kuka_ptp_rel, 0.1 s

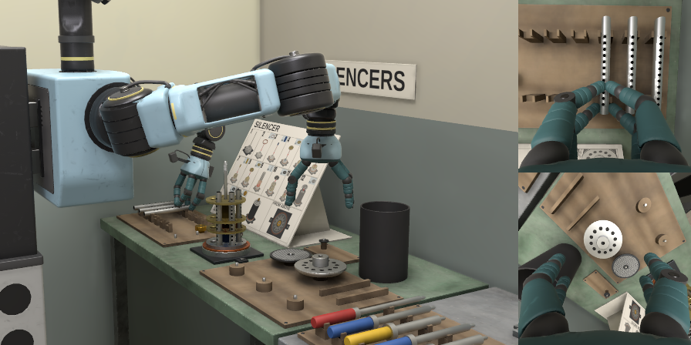R joints 107 38 -107 95 -77 83 94, 498 -155 168, 0 0 -100, -76 65 0, 107, tips 19 -61 131, 19 62 131, -19 61 131, -19 -61 131. L joints 91 49 -120 52 109 -90 -91, 474 460 39, -37 0 -93, 1 100 0, 0, tips 19 8 130, 19 -5 130, -19 -13 131, -19 13 131. Torso joints 660. Base. Camera -359 -1374 502, 50 85 -18, 86 -51 0

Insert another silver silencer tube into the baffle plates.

R: PTP_REL {A1 0.13, A2 -0.02, A3 -0.11, A4 0.00, A5 0.10, A6 -0.04, A7 -0.02}
R: GRIP(106.4)
L: PTP_REL {A1 2.56, A2 2.18, A3 -0.77, A4 3.71, A5 -0.30, A6 -0.27, A7 1.29}
